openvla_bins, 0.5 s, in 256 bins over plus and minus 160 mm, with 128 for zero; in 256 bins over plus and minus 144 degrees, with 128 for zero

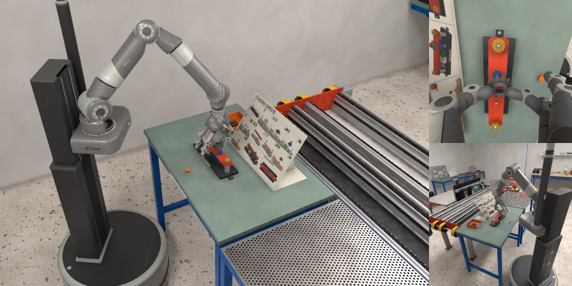R 15 3 2027, -1 80 60, -89 28 -37, 24, tips 0 -26 158, 30 95 176, 0 21 160, -30 96 176. Base. Camera 1352, 0 -80 -60

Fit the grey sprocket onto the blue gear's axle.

135 133 127 128 128 128 15 128 128 128 128 128 128 128 128 128 128 128 128 128 128 128
